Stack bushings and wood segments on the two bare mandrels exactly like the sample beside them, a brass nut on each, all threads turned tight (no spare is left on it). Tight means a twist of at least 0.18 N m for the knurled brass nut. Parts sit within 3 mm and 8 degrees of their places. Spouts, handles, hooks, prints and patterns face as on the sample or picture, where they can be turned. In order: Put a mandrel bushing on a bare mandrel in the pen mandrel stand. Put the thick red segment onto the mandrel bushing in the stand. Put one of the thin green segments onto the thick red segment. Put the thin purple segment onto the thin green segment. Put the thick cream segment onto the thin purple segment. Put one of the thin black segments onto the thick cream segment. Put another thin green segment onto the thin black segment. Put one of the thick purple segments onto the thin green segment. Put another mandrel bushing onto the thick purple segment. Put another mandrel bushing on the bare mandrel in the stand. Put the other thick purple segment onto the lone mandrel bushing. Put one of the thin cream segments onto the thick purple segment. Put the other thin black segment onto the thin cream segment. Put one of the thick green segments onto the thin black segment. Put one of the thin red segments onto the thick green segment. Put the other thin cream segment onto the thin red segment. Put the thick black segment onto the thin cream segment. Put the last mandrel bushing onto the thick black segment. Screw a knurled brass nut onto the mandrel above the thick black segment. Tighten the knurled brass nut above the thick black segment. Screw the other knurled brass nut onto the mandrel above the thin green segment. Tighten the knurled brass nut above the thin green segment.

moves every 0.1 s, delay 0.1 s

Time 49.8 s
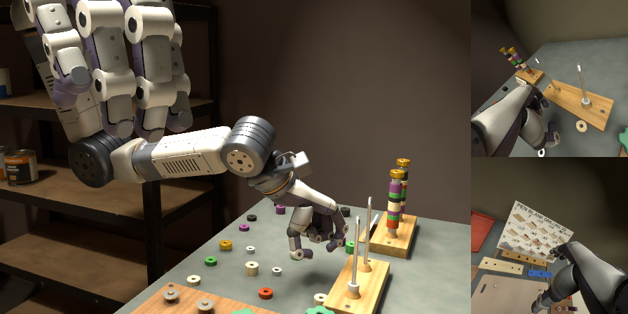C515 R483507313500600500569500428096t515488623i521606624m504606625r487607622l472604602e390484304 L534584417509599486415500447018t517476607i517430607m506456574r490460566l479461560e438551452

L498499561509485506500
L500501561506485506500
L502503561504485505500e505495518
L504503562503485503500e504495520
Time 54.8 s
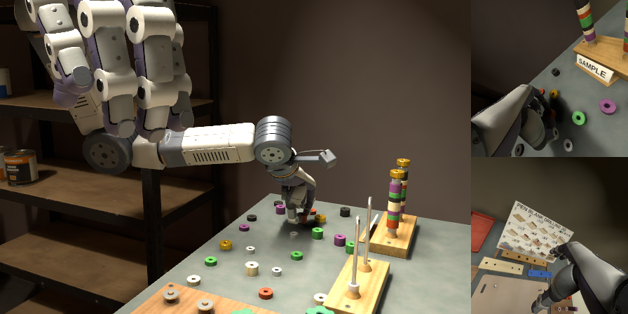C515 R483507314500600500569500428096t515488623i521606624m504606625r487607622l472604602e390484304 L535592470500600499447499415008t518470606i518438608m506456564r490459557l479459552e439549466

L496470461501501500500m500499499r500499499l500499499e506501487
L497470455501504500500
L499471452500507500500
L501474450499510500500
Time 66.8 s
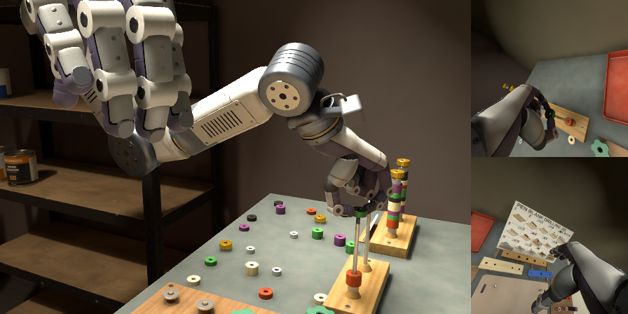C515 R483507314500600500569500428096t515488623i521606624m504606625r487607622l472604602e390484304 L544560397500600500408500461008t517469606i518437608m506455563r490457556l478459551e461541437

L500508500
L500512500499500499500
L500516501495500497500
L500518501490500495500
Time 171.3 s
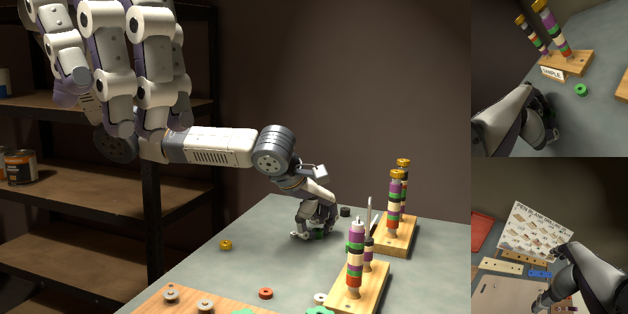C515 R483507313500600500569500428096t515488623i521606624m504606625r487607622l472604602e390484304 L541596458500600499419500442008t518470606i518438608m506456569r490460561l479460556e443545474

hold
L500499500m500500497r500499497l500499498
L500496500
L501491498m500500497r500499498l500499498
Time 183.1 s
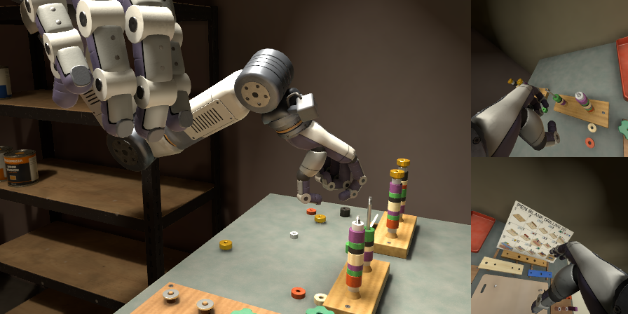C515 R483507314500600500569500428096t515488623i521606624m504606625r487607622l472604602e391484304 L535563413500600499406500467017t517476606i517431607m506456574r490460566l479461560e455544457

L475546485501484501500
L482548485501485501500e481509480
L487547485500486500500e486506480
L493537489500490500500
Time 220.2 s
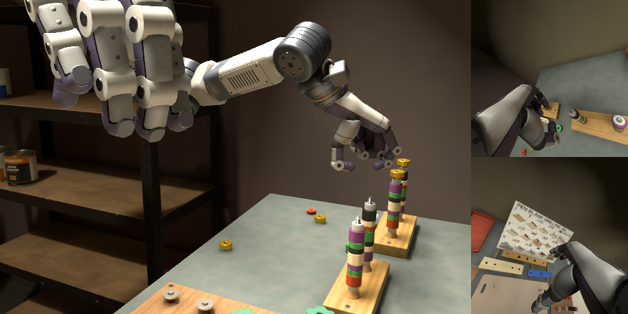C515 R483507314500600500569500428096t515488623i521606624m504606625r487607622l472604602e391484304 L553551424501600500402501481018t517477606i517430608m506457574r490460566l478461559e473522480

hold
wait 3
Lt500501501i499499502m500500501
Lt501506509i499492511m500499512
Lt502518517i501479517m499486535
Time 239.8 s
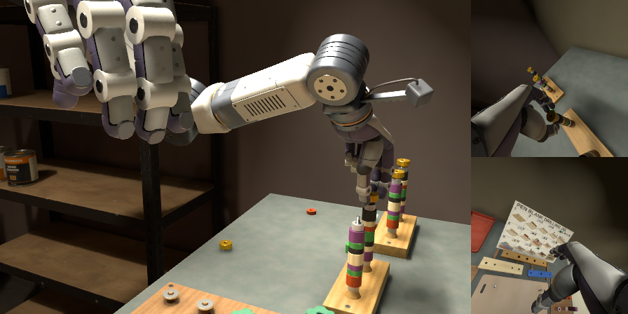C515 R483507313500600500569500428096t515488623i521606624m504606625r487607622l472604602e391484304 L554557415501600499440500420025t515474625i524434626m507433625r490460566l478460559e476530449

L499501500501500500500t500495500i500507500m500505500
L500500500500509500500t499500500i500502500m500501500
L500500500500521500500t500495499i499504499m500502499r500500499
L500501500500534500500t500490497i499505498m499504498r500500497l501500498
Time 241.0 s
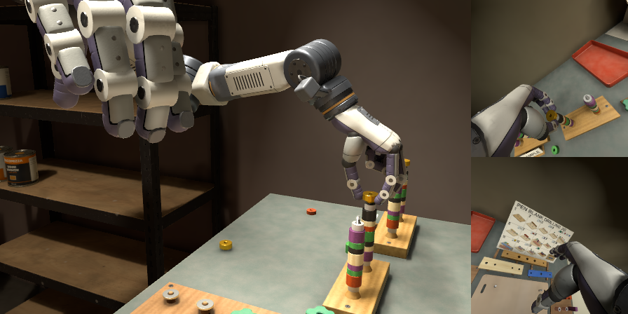C515 R483507313500600500569500428096t515488623i521606624m504606625r487607622l472604602e391484304 L553557415500600501412500547017t516470624i525438625m506437625r490460560l479460554e473521482

L501499501499551501500r500499498l500499498
L501499501499552501500e520481490
L501500502499553500500r500499498l500499498
L501500501499554500500
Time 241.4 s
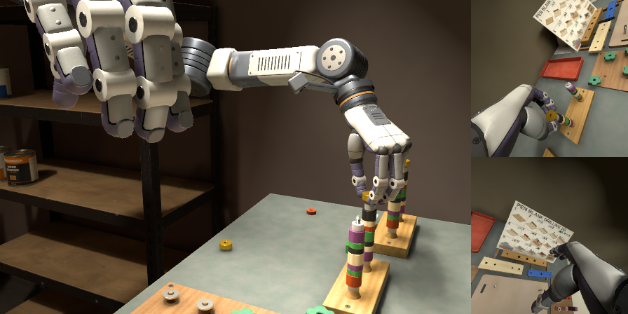C515 R483507313500600500569500428096t515488623i521606624m504606625r487607622l472604602e390484304 L553557415500600501463499593017t516470624i525438625m506437625r490459558l478459552e478512484

L502500501500556500500
L502500501500556500500m500507497r499498499
L502500500500550501500
L501499500500541501500
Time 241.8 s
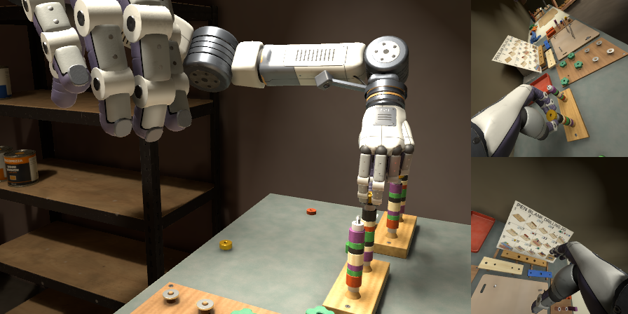C515 R483507313500600500569500428096t515488623i521606624m504606625r487607622l472604602e391484304 L554558415501600500535500594017t516469624i525438626m506437625r490458556l478458551e489508467

L501499500500526501500
hold
L500499500501503500500
hold
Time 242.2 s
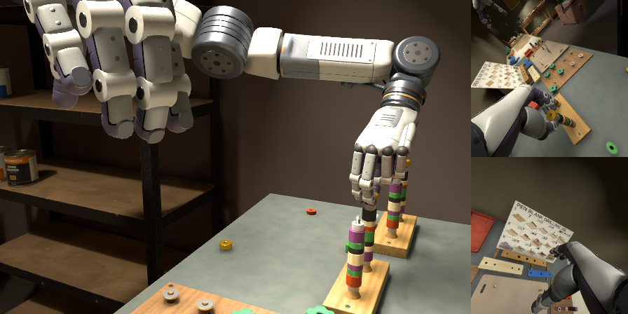C515 R483507313500600500569500428096t515488623i521606624m504606625r487607622l472604602e391484304 L554557415500600499562501579017t516469624i525438626m506437625r490457556l478458551e495500451

hold
hold
L501499500500498500500t499493499i498505499m500504499
L501500500500496500500t500499500i500501500m500501500
L501500501500490500500t500502500i500498500m500498500
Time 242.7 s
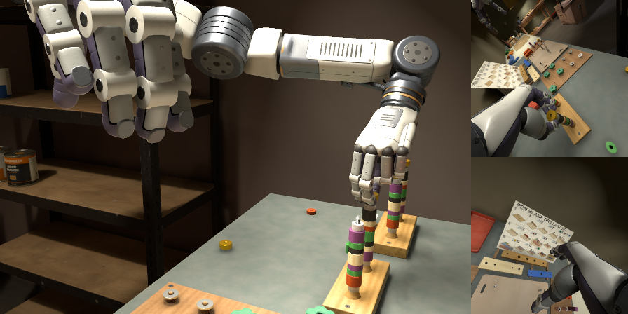C515 R483507313500600500569500428096t515488623i521606624m504606625r487607622l472604602e391484304 L554557415500600500561500579017t516470624i525438626m506437625r490457556l478458551e495500451

L500500501500482500500t500504500i500496500m500496500
L500501501500467500500t500505499i500493499m500495499r500501502l500501501
L500501501500453500500t499504500i499494500m500495500r500502504l501502503
L499499501499446500500i499497500m500498500r501503505l501503504
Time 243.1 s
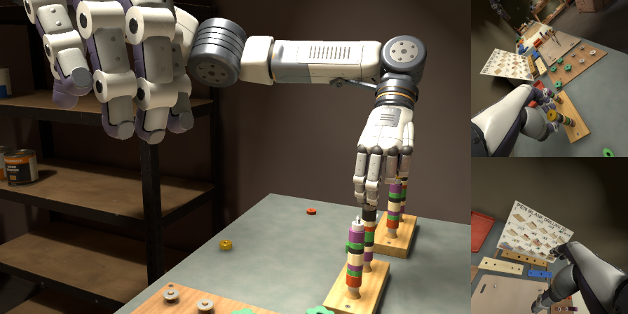C515 R483507313500600500569500428096t515488623i521606624m504606625r487607622l472604602e390484304 L554558415500600501540499592025t516473624i525433626m506433625r490457556l478458551e491506461

L498498500499444500500i499500500r500501506l501501505e471508556
L498499499499445500500e473507543
L498500497499446500500r500500504l501501503e472522522
L500500498499447500500l500500502e472537501
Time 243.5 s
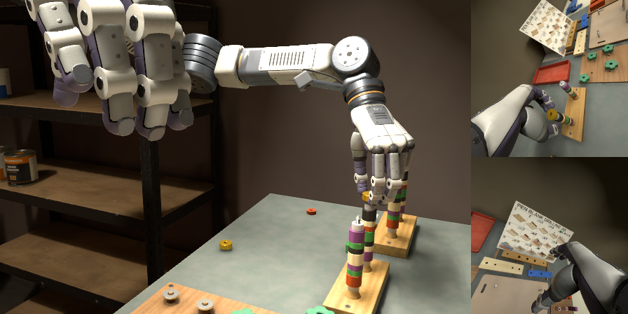C515 R483507314500600500569500428096t515488623i521606624m504606625r487607622l472604602e391484304 L554557416500600501468499595030t515476624i524431626m506431625r490459563l479461557e480511482

L501501499499445500500r500500502l500500502e476537491
L501500500500444500500r500500502
L500500500501443500500
L500500500501441500500
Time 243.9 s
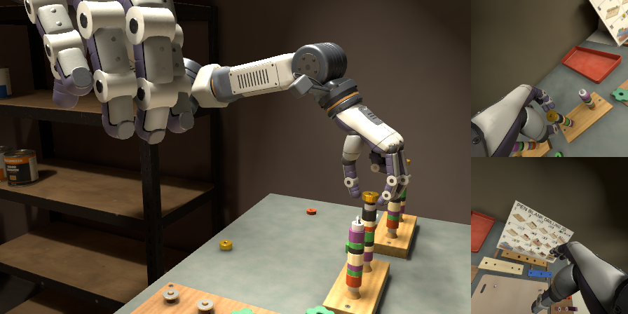C515 R483507313500600500569500428096t515488623i521606624m504606625r487607622l472604602e391484304 L554557415499600499413500550030t515476624i524431625m506431625r490459565l478461559e471523481

L500501499501441500500
L500501498501440500500
L500501498501440500500
L500500498501445501500
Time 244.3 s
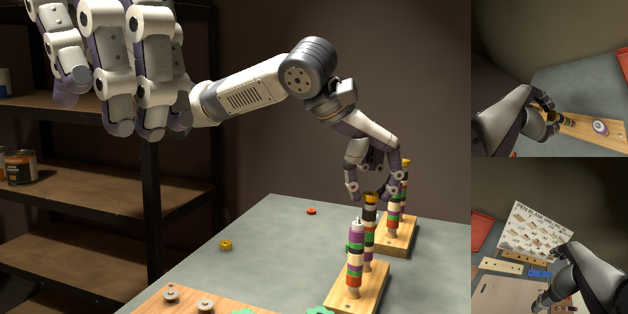C515 R483507314500600500569500428096t515488623i521606624m504606625r487607622l472604602e391484304 L554557415500600499404500472030t515476624i524431625m506431625r490460566l478461559e471532464

L499500498501456501500
L499500499501469501500t500495500i500505500m500505500
L499501499501482501500
Lt500495500i500505500m500505500
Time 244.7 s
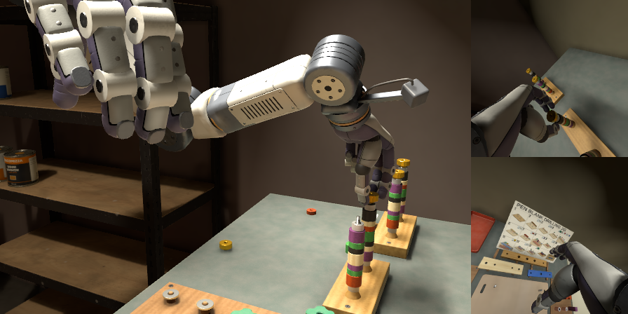C515 R483507313500600500569500428096t515488623i521606624m504606625r487607622l472604602e391484304 L554557415501600499438500422028t515475624i524432625m506432625r490460566l478461559e474532446

L500500500501501501500t500495500i500506500m500505500
L500500500500510500500t500501500i500505500m500501500
L500500500500522500500t500499500i500501500
L499500500500535500500t500493498i499502499m500503499r500500499
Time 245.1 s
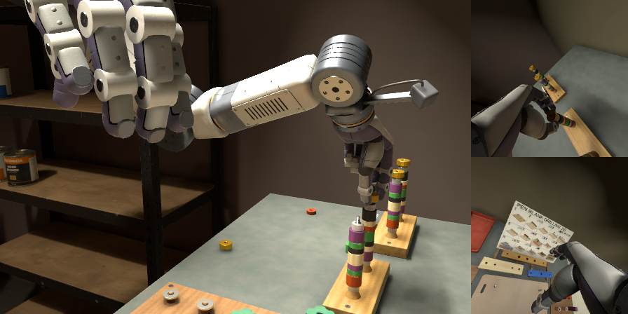C515 R483507313500600500569500428096t515488623i521606624m504606625r487607622l472604602e391484304 L554557415500600500439500421020t515472625i524437626m506437626r490460566l478461559e474531445

L499500500500546500500t501487497i499504498m500505498r500500497l501500497
L499500501500553500500t501485496i499507498m500507497e491496556
L500500501500556500500t500487496i499507498r500500497
L500500501500557500500t499487496i499508498m500507497r500500497l501500498
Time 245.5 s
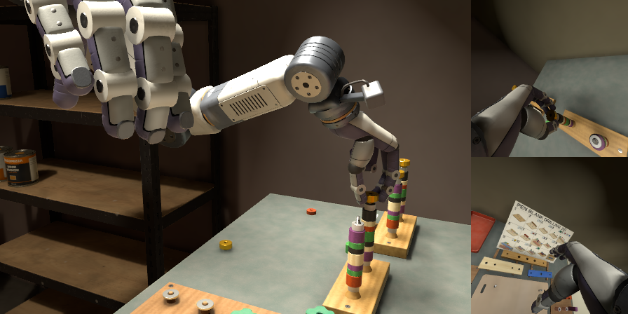C515 R483507313500600500569500428096t515488623i521606624m504606625r487607622l472604602e391484304 L553558415500600500406500466018t516470624i524437626m506437625r490460564l479461557e471533461

L500499501499556500500r500500497l501500498
L500499501499556500500r500500497l500500498
L500499501499555500500r500500497l500500498
L501499501499554500500
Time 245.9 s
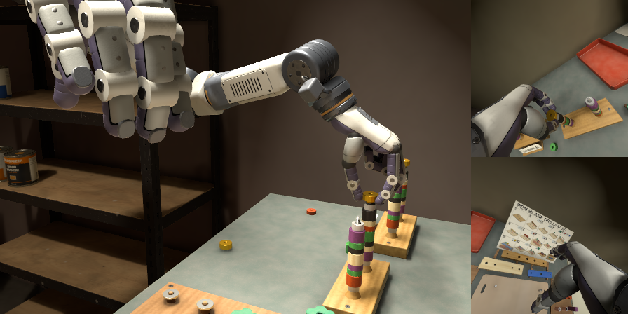C515 R483507314500600500569500428096t515488623i521606624m504606625r487607622l472604602e390484304 L553558415500600501409499541017t516469624i524437626m506437625r490460561l479461555e471525479

L501499501499553500500r500499497l500499498e517481498
L501499501499554500500
L501499500499555500500
L501500500500556501500
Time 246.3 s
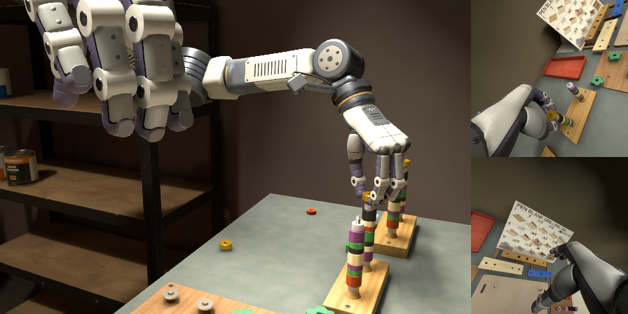C515 R483507313500600500569500428096t515488623i521606624m504606625r487607622l472604602e390484304 L554558415500600501459499591017t516469624i524437626m506437625r491459558l479460552e477517480

L501500500500556501500r499499499l500499499
L501500500500555500500
L501499500500548500500
L501499500500537500500
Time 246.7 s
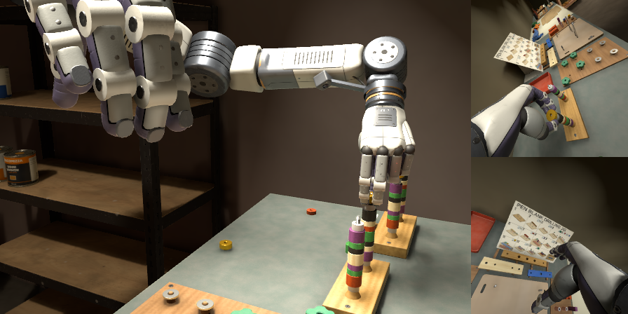C515 R483507314500600500569500428096t515488623i521606624m504606625r487607622l472604602e390484304 L554558415500600500532500595017t516469624i524437626m506437625r490458557l478459551e489509463

L500499500500521501500r500498499
hold
hold
hold
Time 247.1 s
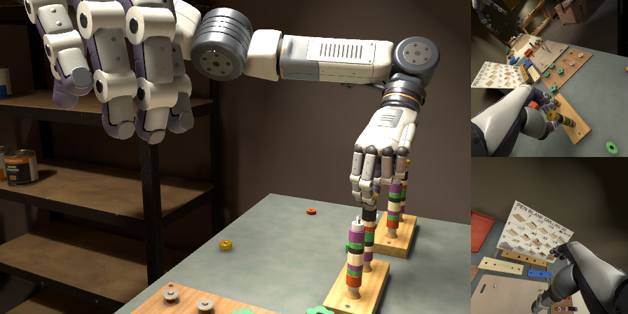C515 R483507313500600500569500428096t515488623i521606624m504606625r487607622l472604602e391484304 L554558415500600499562501579017t516469624i524437626m506437625r490457556l478459551e495501450

L500499500501498500500t498489497m500506498
L500500500501496500500t499495499i499503499m500503499
L500500500500490500500t500501500i500499500m500499500
L500500501500482500500t500502500i500497500m500497500
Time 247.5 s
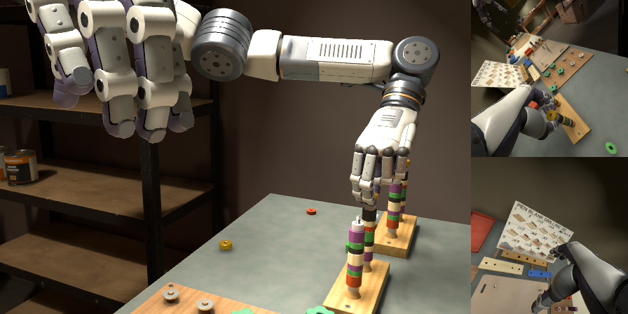C515 R483507313500600500569500428096t515488623i521606624m504606625r487607622l472604602e390484304 L554558415500600500560500580018t516470624i524437626m507437625r490457556l478459551e495501451

L500500501500467500500t500504500i500495500m500495500
L500500501500453500500t500505500i500493500m500495500r500501502l500501502
L499500501500445500500t500504500r500502506l500502505
L499499501499442500500t499501500i500498500r500501504l500501504
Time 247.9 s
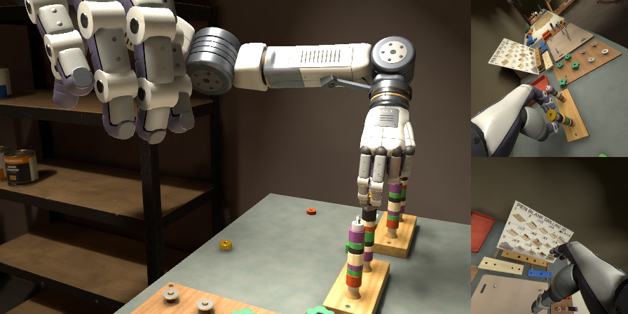C515 R483507313500600500569500428096t515488623i521606624m504606625r487607622l472604602e390484304 L554558415500600501524499597027t516474625i524432626m507432625r490457556l478459551e488510465

L498499499499442499500r500502506e467524536
L499499498499443499500i499502500r500501505l501500502e466534514
L499500498499444500500e471535498
L501501500500443500500
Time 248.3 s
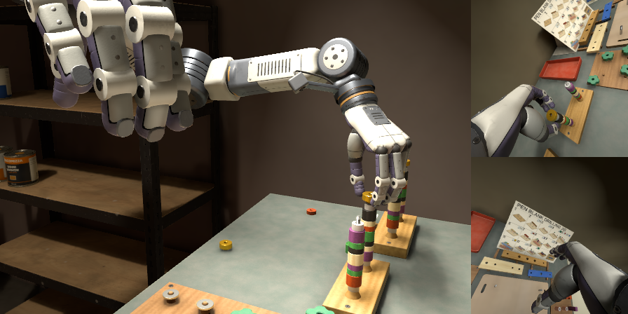C515 R483507314500600500569500428096t515488623i521606624m504606625r487607622l472604602e390484304 L553557415500600500449500586030t515475625i524430626m507431625r490459563l478460556e475520480

L501501500500442500500r500500501l500500502
L500501499500441500500
L500500499501441500500l500500502
L500501499501441500500
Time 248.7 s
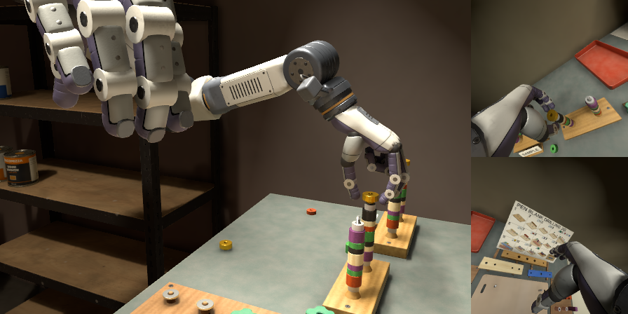C515 R483507314500600500569500428096t515488623i521606624m504606625r487607622l472604602e390484304 L554557415500600499403500526029t515475625i523431626m507431625r490459565l478460558e468530473

L500501498501441500500
L500501498501441501500
L500500498501448501500
L499500498501459501500t500497500i500504500m500503500
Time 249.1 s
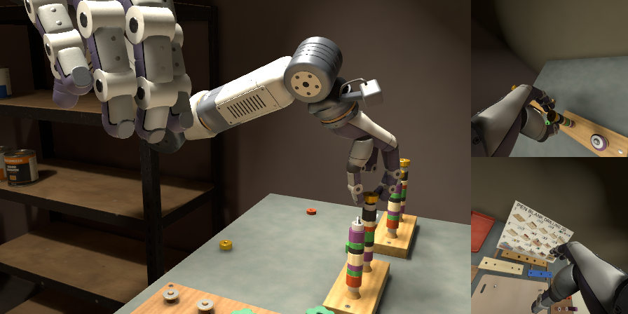C515 R483507313500600500569500428096t515488623i521606624m504606625r487607622l472604602e391484304 L554558415501600498414500449029t515475625i523431626m507431625r490460566l478460559e470535453

L499500498502473501500t500495500i500506500m500505500
L500500499501485501500t500495500i500507500m500505500
L500500500501496501500t500495500i500507500m500505500
L500500500500503500500t500500499i500502499m500505500
